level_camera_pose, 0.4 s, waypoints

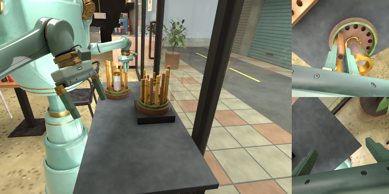R -158 234 419, 37 91 -15, -38 0 -93, 110. L -144 368 1222, 0 100 0, -66 0 -75, 16. Base. Camera 567, 1 44 90, 100 -3 0
R461559355537591485462500407110 L464592556500600500434500425016 B500500500

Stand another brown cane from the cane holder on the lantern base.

R461559355536592485461500408110 L464595556500600500434500425000
